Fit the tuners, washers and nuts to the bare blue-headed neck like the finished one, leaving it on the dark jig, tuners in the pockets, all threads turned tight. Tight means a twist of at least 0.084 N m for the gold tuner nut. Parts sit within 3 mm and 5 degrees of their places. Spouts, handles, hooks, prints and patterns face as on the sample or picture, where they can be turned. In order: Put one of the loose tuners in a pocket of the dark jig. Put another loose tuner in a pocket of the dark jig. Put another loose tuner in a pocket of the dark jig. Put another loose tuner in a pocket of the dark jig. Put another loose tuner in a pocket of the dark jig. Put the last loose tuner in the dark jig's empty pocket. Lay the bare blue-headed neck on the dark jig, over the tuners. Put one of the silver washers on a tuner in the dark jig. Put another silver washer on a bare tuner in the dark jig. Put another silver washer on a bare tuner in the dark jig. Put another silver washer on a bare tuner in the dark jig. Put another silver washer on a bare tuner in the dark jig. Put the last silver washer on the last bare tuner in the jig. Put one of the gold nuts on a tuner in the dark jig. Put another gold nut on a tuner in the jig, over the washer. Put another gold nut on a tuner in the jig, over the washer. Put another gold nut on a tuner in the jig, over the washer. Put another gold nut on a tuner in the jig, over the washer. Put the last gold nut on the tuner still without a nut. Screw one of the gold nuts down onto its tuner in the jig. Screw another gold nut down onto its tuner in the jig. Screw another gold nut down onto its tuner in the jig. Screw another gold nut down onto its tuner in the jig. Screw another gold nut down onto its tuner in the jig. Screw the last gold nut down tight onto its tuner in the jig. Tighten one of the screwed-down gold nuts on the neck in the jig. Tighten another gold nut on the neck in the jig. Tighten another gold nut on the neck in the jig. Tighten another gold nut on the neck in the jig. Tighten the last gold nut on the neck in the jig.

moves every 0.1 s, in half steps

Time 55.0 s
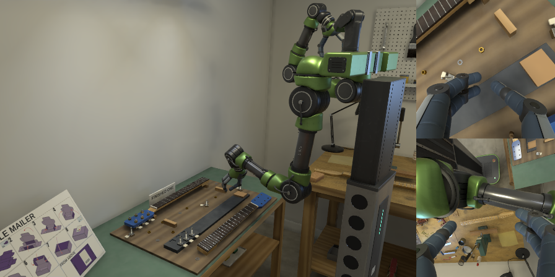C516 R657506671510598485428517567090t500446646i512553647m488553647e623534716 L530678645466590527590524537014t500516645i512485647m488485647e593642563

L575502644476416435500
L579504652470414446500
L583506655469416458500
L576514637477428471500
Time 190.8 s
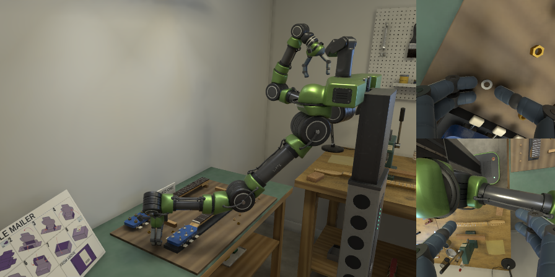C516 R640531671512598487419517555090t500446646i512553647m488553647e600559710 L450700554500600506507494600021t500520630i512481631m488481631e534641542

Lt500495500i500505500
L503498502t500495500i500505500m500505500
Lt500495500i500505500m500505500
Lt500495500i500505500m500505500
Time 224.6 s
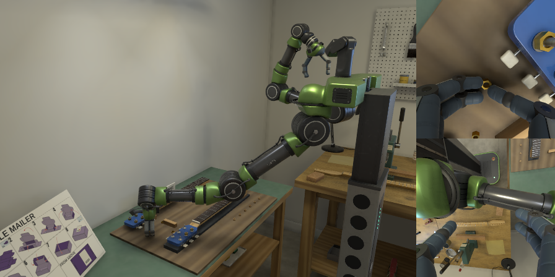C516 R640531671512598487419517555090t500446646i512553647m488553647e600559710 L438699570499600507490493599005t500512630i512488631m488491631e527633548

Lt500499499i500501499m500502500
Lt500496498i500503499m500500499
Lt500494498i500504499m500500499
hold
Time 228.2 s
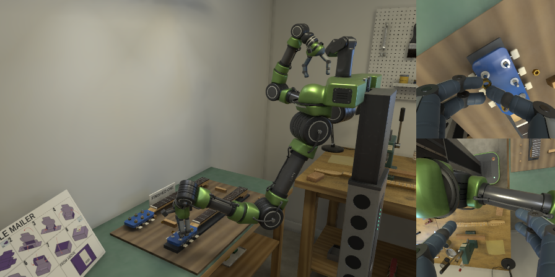C516 R640531671512598487419517555090t500446646i512553647m488553647e600559710 L475683542498600507464493593001t500509629i512488631m488493630e562659540

L503510500
L503512500
L503512500
L503512500
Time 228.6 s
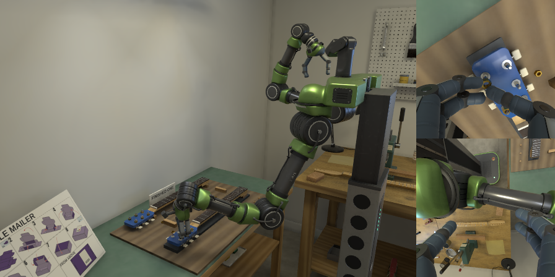C516 R640531671512598487419517555090t500446646i512553647m488553647e600559710 L475685542498600507464493593001t500509629i512488631m488493630e562659540

L503512500
L503512500
L503512500
L503512500
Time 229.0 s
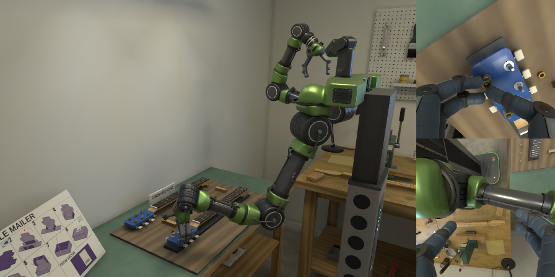C516 R640531671512598487419517555090t500446646i512553647m488553647e600559710 L476687542498600507464493593001t500509629i512488631m488493630e563659541

L502512501
L500512500
hold
L503498500
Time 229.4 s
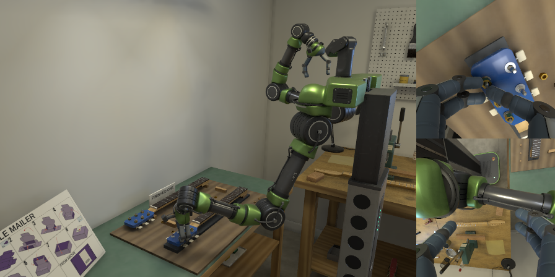C516 R640531671512598487419517555090t500446646i512553647m488553647e600559710 L475689542498600507464493593001t500509628i512488631m488493630e563660541

hold
hold
hold
hold
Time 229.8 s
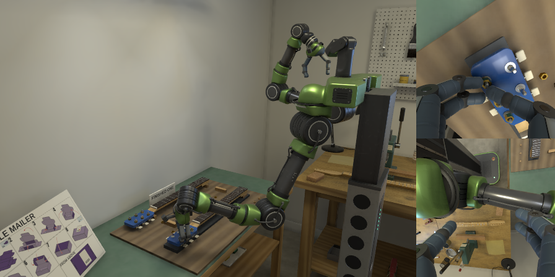C516 R640531671512598487419517555090t500446646i512553647m488553647e600559710 L476689542498600507464493593001t500509628i512488631m488493630e563660541

hold
Li500503499m500501500
Lt500499500i500501500
Lt500501500i500499500m500499500
Lt500502500i500498500m500497500
Lt500504500i500496500m500496500
Lt500505500i500495500m500495500
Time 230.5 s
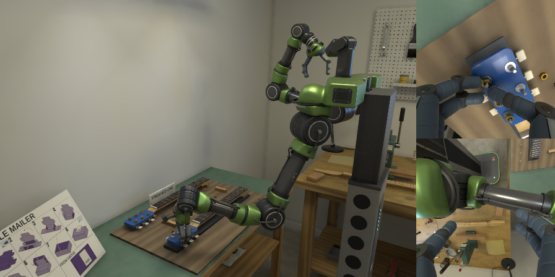C516 R640531671512598487419517555090t500446646i512553647m488553647e600559710 L476689542498600507464493593006t500512629i512486631m488491630e563660541

Lt500505500i500497499m500493500
Lt500504501m500494501
hold
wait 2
L501490498i500501500
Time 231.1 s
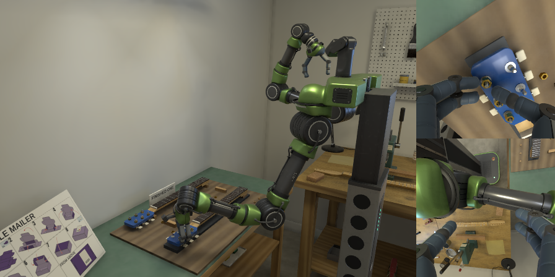C516 R640531671512598487419517555090t500446646i512553647m488553647e600559710 L476689542498600507464493593015t500516629i512483630m488485631e563660541

L501480498
L501470498
L502466501499500502500t500503500i500498500m500497500
L490474507494510508500t500505500i500496500m500496500
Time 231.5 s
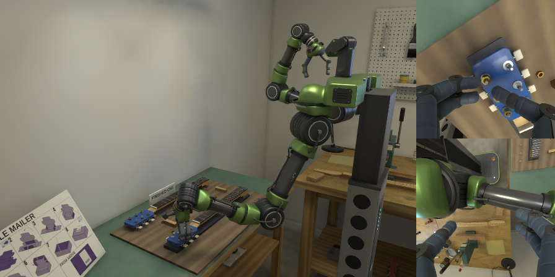C516 R640531671512598487419517555090t500446646i512553647m488553647e600559710 L475685542498600507464493593016t500517630i512484630m488484631e562659540

L477488515484524518500t500504500m500496500
L456500530472544529500
L441506543462562539500
L432502559455576544500
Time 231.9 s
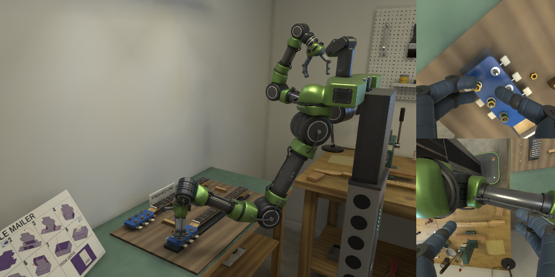C516 R640531671512598487419517555090t500446646i512553647m488553647e600559710 L469684545486599496482501598023t500521630i512480631m488480631e561659543

L428498571453582547500
L430492582454586546500
L434488590455588544500
L441484601456590543500
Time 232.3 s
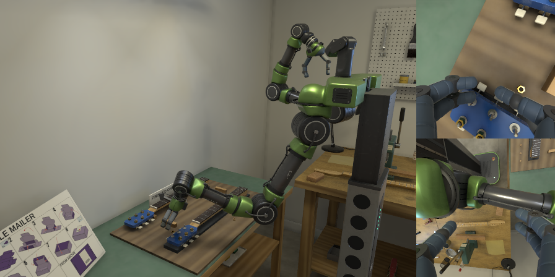C516 R640531671512598487419517555090t500446646i512553647m488553647e600559710 L457684557457589485524527593024t500521630i512480631m488480631e558658549

L450482609456590543500
L460480619458592541500
L468480625457592538500
L479480633457594535500
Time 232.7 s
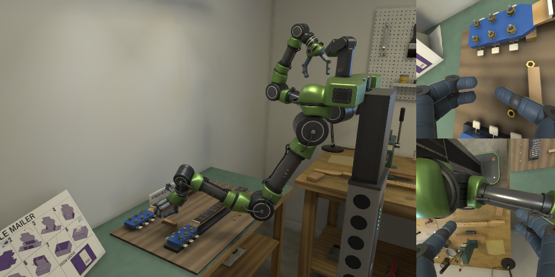C516 R640531671512598487419517555090t500446646i512553647m488553647e600559710 L449681575433574493554555563024t500521630i512480631m488480631e558657555

L488482638456594533500
L500484642458596531500
L511486644457596528500
L524490644458596526500
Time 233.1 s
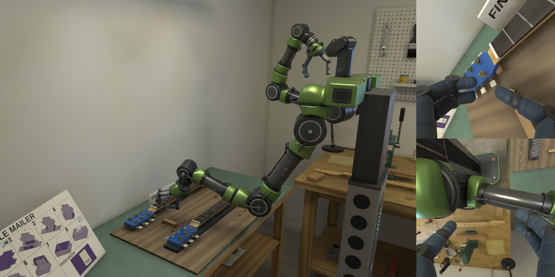C516 R640531671512598487419517555090t500446646i512553647m488553647e600559710 L447678597423562515564575516024t500521630i512480631m488480631e558657562

L533492641458594524500
L532496608467574518500
hold
L511498525
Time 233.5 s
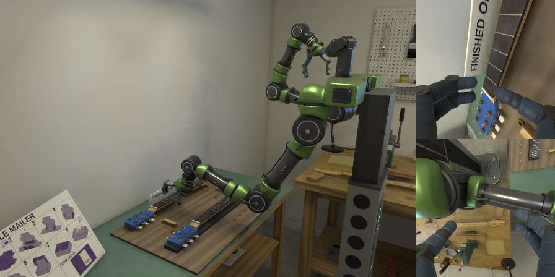C516 R640531671512598487419517555090t500446646i512553647m488553647e600559710 L452677617427559535553581475024t500521630i512480631m488480631e558656567

hold
hold
hold
L520500540486530505500
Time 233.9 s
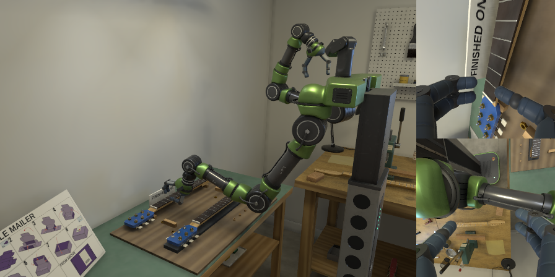C516 R640531671512598487419517555090t500446646i512553647m488553647e600559710 L452677618428559537552581473024t500521630i512480631m488480631e558656568

L540504581472558512500
L563506613461584516500
L576510620454592519500
L585512614453594517500
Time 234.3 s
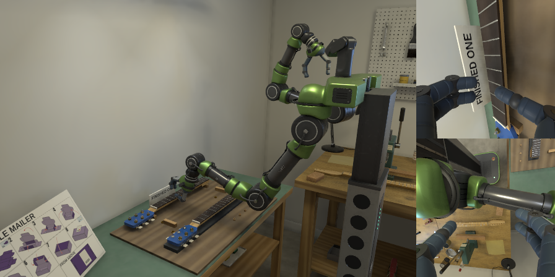C516 R640531671512598487419517555090t500446646i512553647m488553647e600559710 L460678632440562550531576444024t500521630i512480631m488480631e560655572

L591516606451594516500
L595518597451594513500
L598520586446594513500
L600520576445594511500
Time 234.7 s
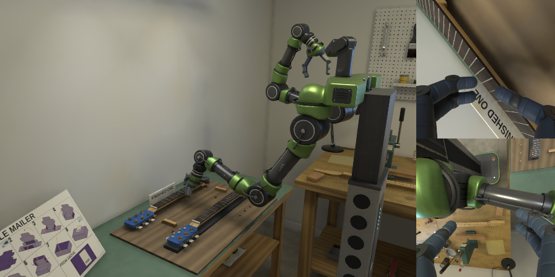C516 R640531671512598487419517555090t500446646i512553647m488553647e600559710 L475681649462573557490558419024t500521630i512480631m488480631e562654579

L602520564445592511500
L603518553443592510500
L601516542441590509500
L598512532439588510500
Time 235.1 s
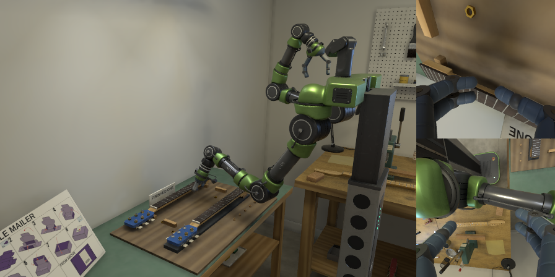C516 R640531671512598487419517555090t500446646i512553647m488553647e600559710 L491685658484588545446531422024t500521630i512480631m488480631e566653585

L594508524437588508500
L590504516434586509500
L585498510434582509500
L569494504442568507500
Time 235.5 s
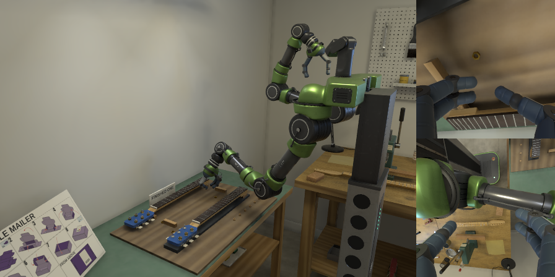C516 R640531671512598487419517555090t500446646i512553647m488553647e600559710 L505686661494598517414504450024t500521630i512480631m488480631e571652591

L553496499454552506500
L532514496472532504500
L515536496486518502500
L505552496
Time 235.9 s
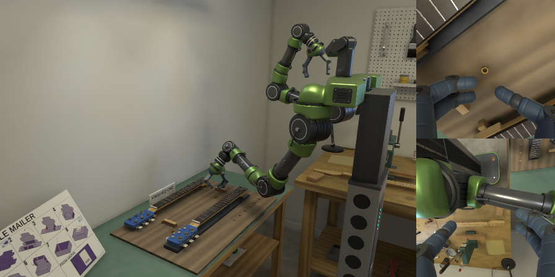C516 R640531671512598487419517555090t500446646i512553647m488553647e600559710 L512688661493600498405493471024t500521630i512480631m488480631e574652593

L501556496
L501540498
hold
L501508498
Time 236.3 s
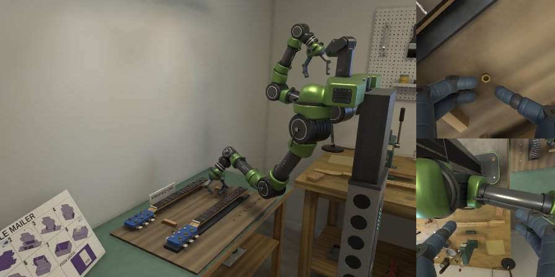C516 R640531671512598487419517555090t500446646i512553647m488553647e600559710 L512695661493600497404493473024t500521630i512480631m488480631e575653592

hold
hold
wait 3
L500498497
L498498496
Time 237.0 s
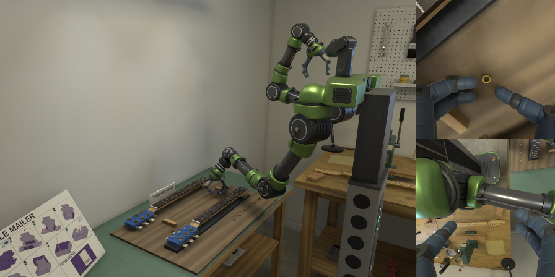C516 R640531671512598487419517555090t500446646i512553647m488553647e600559710 L512696661493600498404493472024t500521630i512480631m488480631e575653592

hold
hold
L501498496
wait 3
L501500498
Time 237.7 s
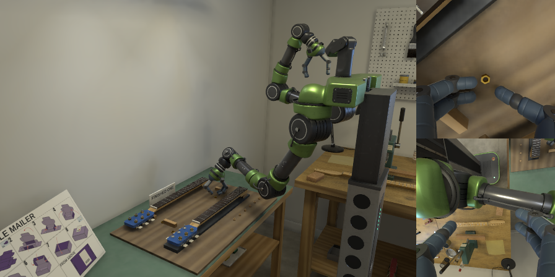C516 R640531671512598487419517555090t500446646i512553647m488553647e600559710 L512696660493600498404493472024t500521630i512480631m488480631e575653592

L502504497
L502508497
L502512497501500498500
L502512497
